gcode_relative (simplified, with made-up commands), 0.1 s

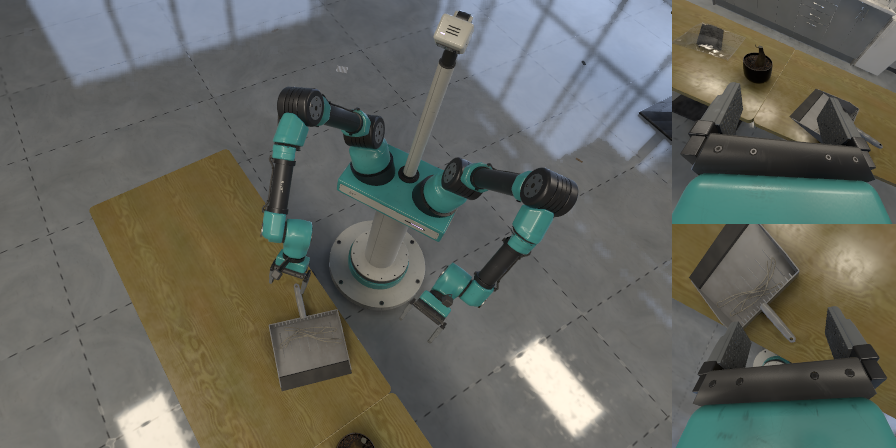R 690 -126 228, 48 10 -87, 20 -98 0, 94. L 630 290 280, 97 -17 -19, -16 -99 5, 94. Camera 1162 210 1583, -47 -20 -86, -49 87 7

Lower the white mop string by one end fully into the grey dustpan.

T1 G91 G1 X-2.8 Y-4.0 Z3.1 A-0.1 B0.0 C-0.2 S93.6
